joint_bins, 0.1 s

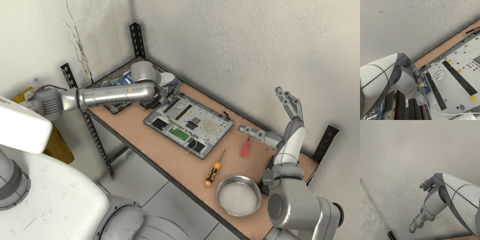R joints -11 39 31 132 -100 32 -133, 470 -319 396, 59 80 -10, 76 -51 40, 104, tips 9 -10 133, 25 112 135, 7 113 135, -11 113 131. L joints 52 28 -60 80 31 -58 49, 757 75 22, 1 -1 -100, -96 27 -2, 23, tips 15 -23 122, 17 -78 123, 7 -47 80, -11 -43 71. Torso joints 613. Camera -41 -362 951, 57 29 -77, 40 -92 -5

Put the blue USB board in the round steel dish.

128 128 128 128 128 128 128 255 128 128 128 128 128 128 128 128 128 128 128 128 128 128 128 127 128 129 128 56 128 128 128 128 128 128 128 128 128 128 128 128 128
